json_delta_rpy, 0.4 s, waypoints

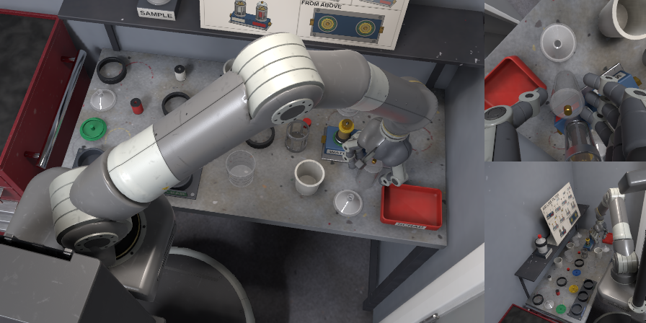R 414 -485 81, 0 3 -100, 60 80 3, 59, tips 0 -40 176, 30 36 178, 0 42 178, -30 36 178. Base. Camera -183 -330 1199, 43 12 -90, 24 -97 -1

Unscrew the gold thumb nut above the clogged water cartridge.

{"arm": {"position": {"x": 0.3, "y": 0.4, "z": 21.4}, "rotation": {"roll": 0.0, "pitch": 0.0, "yaw": -4.4}, "grip": 0.36, "thumb": {"thumb_x": 0.0, "thumb_y": 0.8, "thumb_z": 0.0}, "index": {"index_x": 0.0, "index_y": 0.5, "index_z": 0.2}, "middle": {"middle_x": 0.0, "middle_y": -4.8, "middle_z": -0.3}, "ring": {"ring_x": 0.0, "ring_y": 0.6, "ring_z": 0.3}}}
